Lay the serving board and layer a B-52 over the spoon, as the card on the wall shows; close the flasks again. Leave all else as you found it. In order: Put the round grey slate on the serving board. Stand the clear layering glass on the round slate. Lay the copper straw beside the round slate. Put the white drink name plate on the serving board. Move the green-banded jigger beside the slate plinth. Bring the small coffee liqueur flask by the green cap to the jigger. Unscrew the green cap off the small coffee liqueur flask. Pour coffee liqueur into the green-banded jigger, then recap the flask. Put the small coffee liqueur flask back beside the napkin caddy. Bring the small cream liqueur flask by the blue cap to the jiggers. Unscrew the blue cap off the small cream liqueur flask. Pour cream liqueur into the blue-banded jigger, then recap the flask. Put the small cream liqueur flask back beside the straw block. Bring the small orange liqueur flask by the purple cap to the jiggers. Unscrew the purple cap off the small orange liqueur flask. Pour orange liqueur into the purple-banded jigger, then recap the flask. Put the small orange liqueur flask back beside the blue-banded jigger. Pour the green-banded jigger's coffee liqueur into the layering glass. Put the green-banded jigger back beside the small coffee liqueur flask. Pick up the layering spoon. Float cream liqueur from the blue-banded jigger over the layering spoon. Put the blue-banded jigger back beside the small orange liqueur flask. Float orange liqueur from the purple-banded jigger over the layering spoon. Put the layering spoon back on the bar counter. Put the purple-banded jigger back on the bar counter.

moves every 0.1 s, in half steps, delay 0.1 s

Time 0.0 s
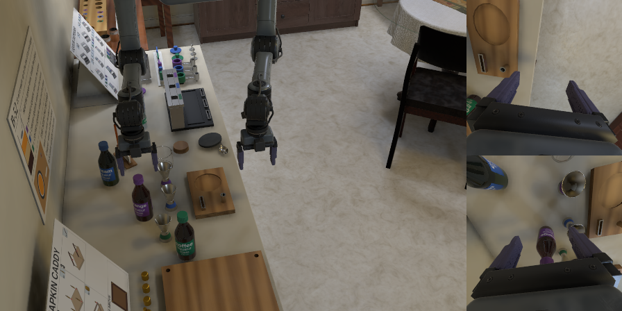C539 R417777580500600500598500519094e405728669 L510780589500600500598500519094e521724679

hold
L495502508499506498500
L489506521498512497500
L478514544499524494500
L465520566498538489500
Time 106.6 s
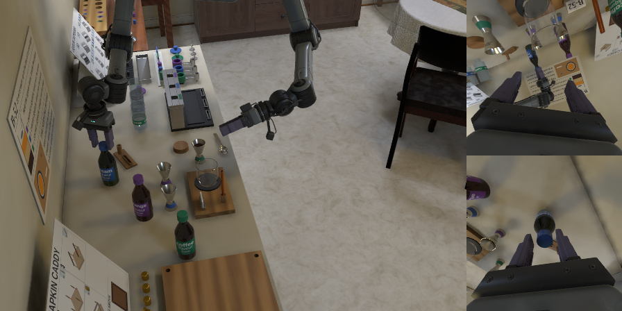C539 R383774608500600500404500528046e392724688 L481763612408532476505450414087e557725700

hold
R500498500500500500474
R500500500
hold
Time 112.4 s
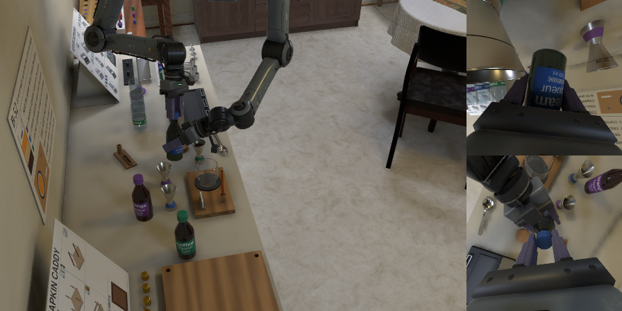C539 R441765637495595469454470416031e373721703 L433791630415552504476469408061e532730685

R499498498507402534500
R500500500507400534500
R500500500505400532500
R497498499505400532500
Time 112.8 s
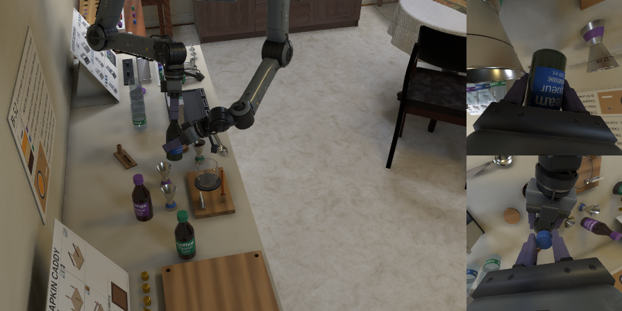C539 R441765637494595469532472409031e374723709 L433791630415553505475469408061e532730685

R499498498505402532500
R499498498504402533500
R500498500504402533500
R500498500507400534500
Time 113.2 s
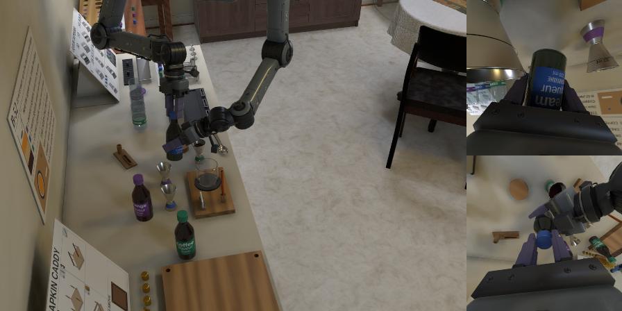C539 R441765637495595469590491457031e376724713 L433791630415553505475469408061e532730685

R502500499507400534500
R501500497505400532500
R499498498505402532500
R500498500504402533500
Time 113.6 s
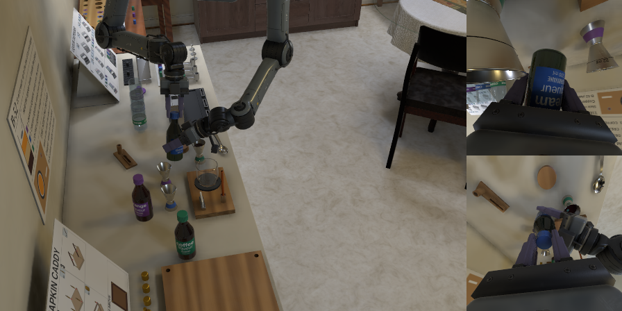C539 R441765637494595469593516532031e380725717 L434791630415553505475469408061e532730685

R502498499505400532500
R502500499505400532500
R502500499505402532500
R500498500505400532500
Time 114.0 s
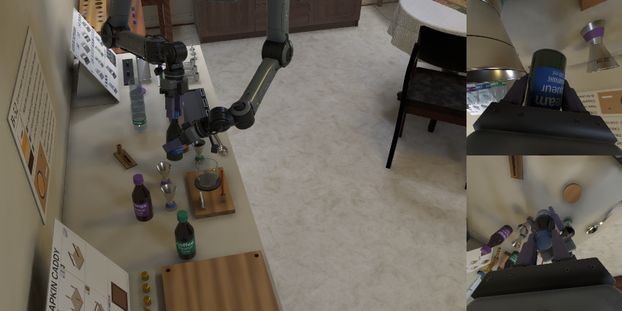C539 R441764637494595469539531587031e384727719 L434791630415553505475469408061e532730685

R500498500505400532500
R502500499505402532500
R502500499505402532500
R502500499507400531500
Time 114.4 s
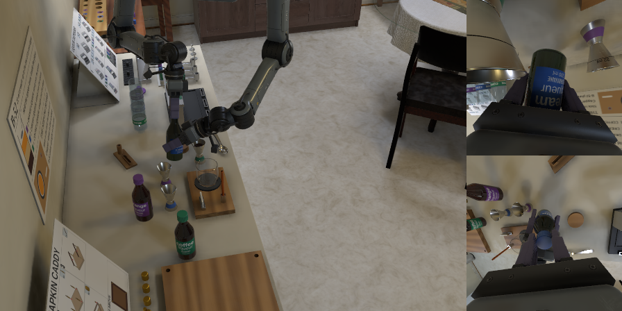C539 R441764637494595469461527588031e390728721 L433791630415552505475469408061e532730685

R500500500507400531500
R501500502505400532500
R500500500505400532500
R500500500505402532500
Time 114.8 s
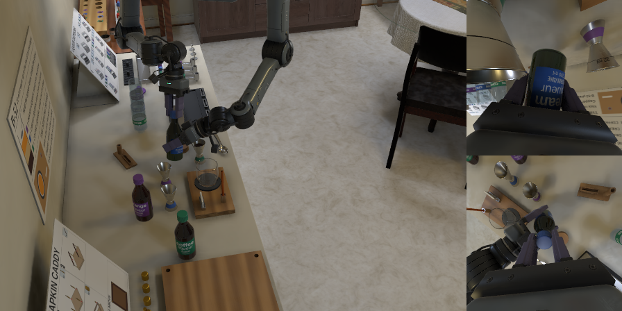C539 R441764637494595468407506535031e397729722 L433791630415553505475468408061e532730685

R501500502505402532500
R500500500507402534500
R500500500507400534500e532502502
R500500500507404531500e515500502
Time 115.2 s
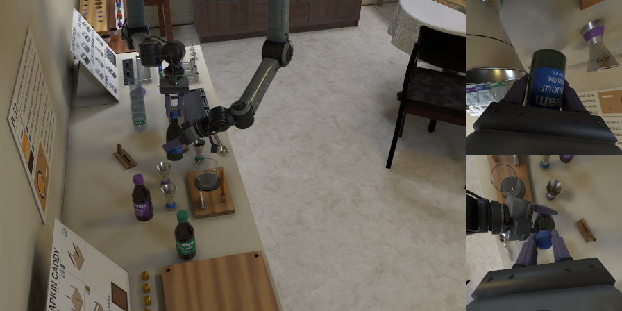C539 R441764637494595468410482462031e404730722 L433791630415552505475468408061e532730685

R498500501505420527500
R498500501504440521500e510502501
R501496502503466512500
R502490503
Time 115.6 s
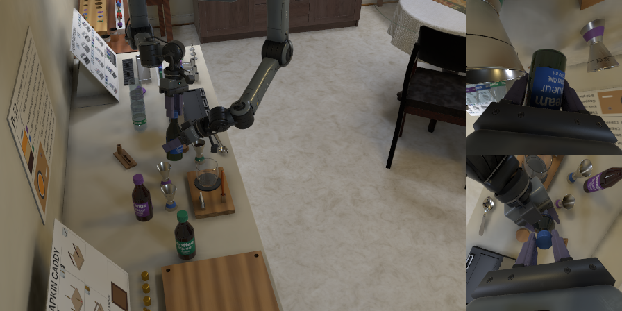C539 R441764637494595468447470420031e407730723 L433791630415553505475468408061e532730685

R501492502
hold
hold
hold
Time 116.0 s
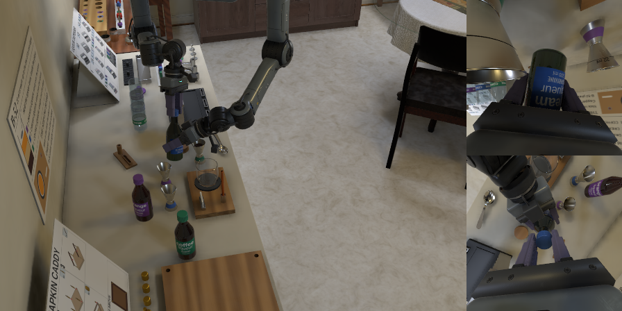C539 R441763638494595469449470419031e408730724 L433791630415553505475469408061e532730685

R500484504
R501470509
R505466511
R502468511 L502498499
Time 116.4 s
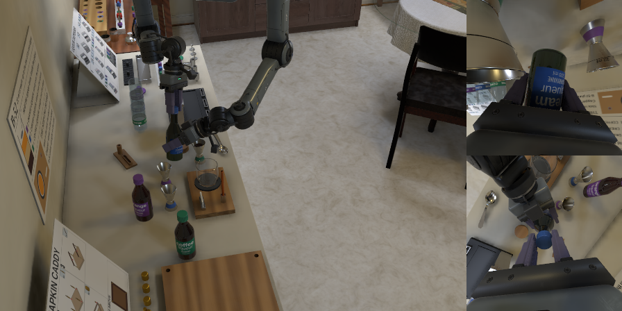C539 R441758639494595469449470419031e415729727 L433791630415553505475469408061e532730685

R500480507 L506494491500496500500
L514488480499490498500e503500520
L522472459495482496500
L530456437494476494500
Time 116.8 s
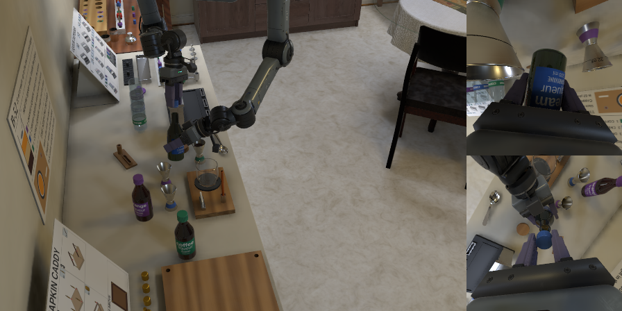C539 R441755640494595469449470419031e418729729 L436789627416554500480468407061e533730688

L531450420493478488500
R501502497 L524450413491482485500
R497508488500504496500 L518454407488486481500
R493516476498510492500 L520464406488490477500e489498451
